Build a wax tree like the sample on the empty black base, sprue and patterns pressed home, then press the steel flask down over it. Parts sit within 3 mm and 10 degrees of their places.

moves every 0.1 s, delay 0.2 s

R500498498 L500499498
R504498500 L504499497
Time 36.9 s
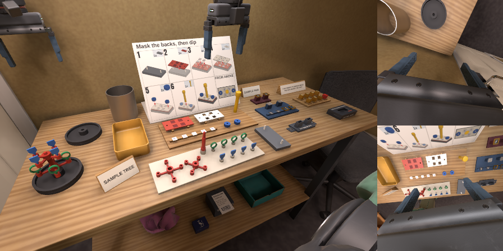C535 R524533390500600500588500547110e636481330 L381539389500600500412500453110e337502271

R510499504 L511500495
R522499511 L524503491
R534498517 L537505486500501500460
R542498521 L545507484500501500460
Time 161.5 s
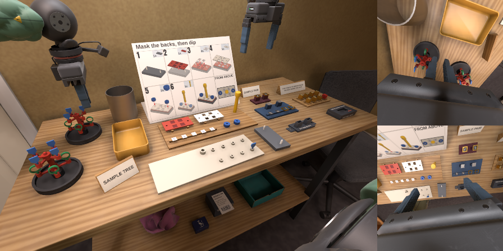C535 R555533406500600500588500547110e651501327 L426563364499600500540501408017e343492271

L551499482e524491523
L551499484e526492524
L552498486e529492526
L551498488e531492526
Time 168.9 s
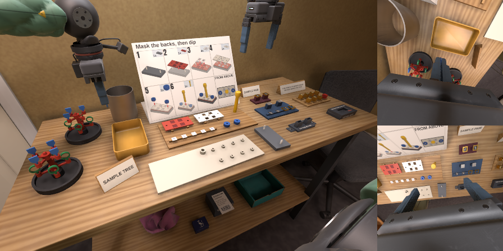C535 R555533406500600500588500547110e651500327 L429561367500600500539500408002e343493272

L464520504
L481520502
L494515500
L500507499
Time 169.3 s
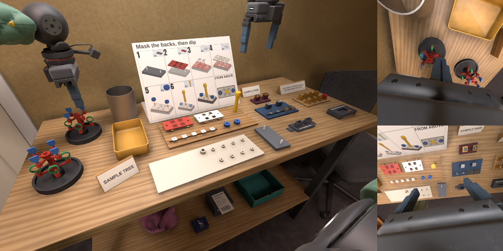C535 R555533406500600500588500547110e651501327 L411568370500600500539500408002e336500268

hold
hold
hold
hold
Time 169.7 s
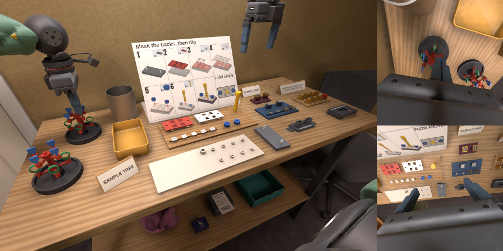C535 R555533406500600500588500547110e651501327 L410571370500600500539500408002e336501268

hold
hold
L500500498500502500500
L499501499
L499503499
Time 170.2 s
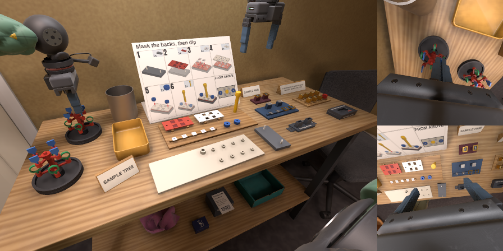C535 R555533406500600500588500547110e651501327 L410571370500600500539500408002e336501268

L499503499
L500504498
L500504498
hold
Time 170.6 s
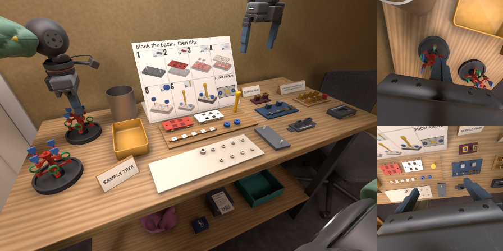C535 R555533406500600500588500547110e651501327 L410573370500600500537500407002e336502269

hold
hold
L500501499
L499503499
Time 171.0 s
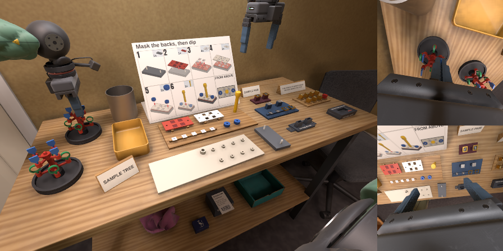C535 R555533406500600500588500547110e651501327 L410574370500600500537500407002e335502269

L499505499
L499507499
L499507499
hold
